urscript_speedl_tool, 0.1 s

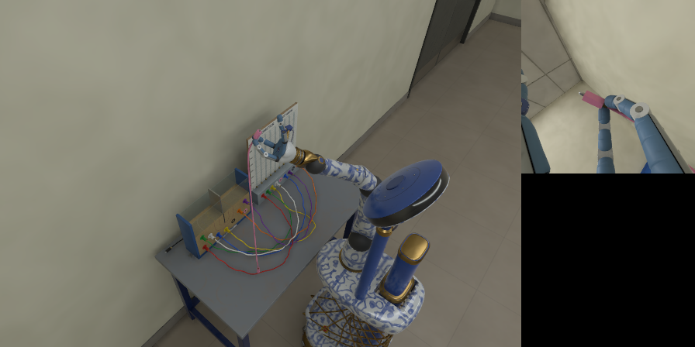R -37 815 929, -83 -56 -8, -56 83 -6, 72, tips 0 -113 126, 8 -1 147, -11 -1 147. Base. Camera 1768, -2 72 69, 100 3 0

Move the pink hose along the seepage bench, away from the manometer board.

speedl(in_tool([0.000, 0.000, 0.000, 0.00, 0.00, 0.00]), a=5)
rq_move(151)
set_thumb([0.000, 0.000, 0.000])
set_index([0.000, 0.000, 0.000])
set_middle([0.000, 0.000, 0.000])
set_base([0.000, 0.032, 0.00])
